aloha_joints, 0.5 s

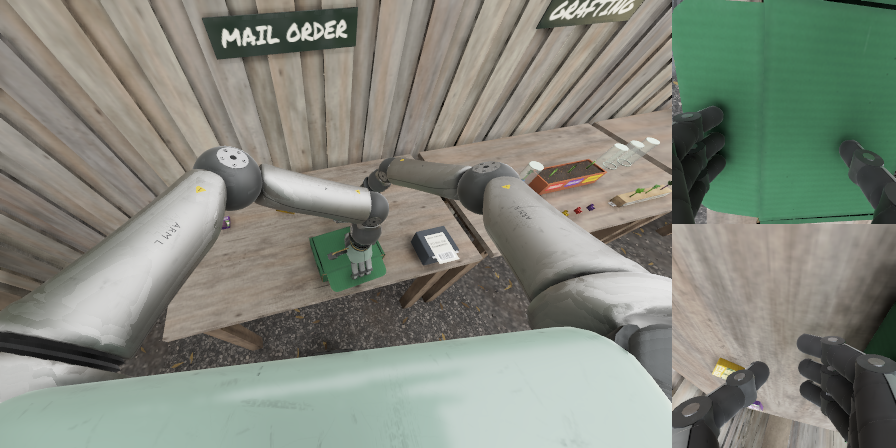R joints 73 19 -111 50 -32 27 -66, 672 -77 70, 10 56 -83, -94 -22 -27, 24, tips 0 -22 145, 23 20 146, 0 20 147, -23 20 147. L joints 84 -12 -118 79 -66 -10 16, 462 -102 96, 17 4 -98, 96 23 18, 97, tips 0 57 145, 23 -58 146, 0 -58 146, -23 -59 146. Torso joints 918. Base. Head -6 55. Camera 128 -8 784, 57 -6 -82, -10 -99 0
[1.469, -0.217, -2.063, 1.376, -1.144, -0.183, 0.287, 0.77, 0.000, 0.057, 0.145, 0.023, -0.058, 0.146, 0.000, -0.058, 0.146, -0.023, -0.059, 0.146, 1.278, 0.339, -1.942, 0.867, -0.566, 0.476, -1.145, 0.19, 0.000, -0.022, 0.145, 0.023, 0.020, 0.146, 0.000, 0.020, 0.147, -0.023, 0.020, 0.147, 0.918, 0.000, 0.000, 0.000, -0.104, 0.958]

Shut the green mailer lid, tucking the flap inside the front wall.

[1.564, -0.167, -1.946, 1.484, -1.240, -0.087, 0.326, 0.96, 0.000, 0.070, 0.146, 0.023, -0.071, 0.147, 0.000, -0.070, 0.146, -0.023, -0.071, 0.147, 1.256, 0.350, -1.934, 0.933, -0.549, 0.407, -1.138, 0.19, 0.000, -0.022, 0.145, 0.023, 0.020, 0.146, 0.000, 0.021, 0.146, -0.023, 0.020, 0.146, 0.918, 0.000, 0.000, 0.000, -0.104, 0.957]
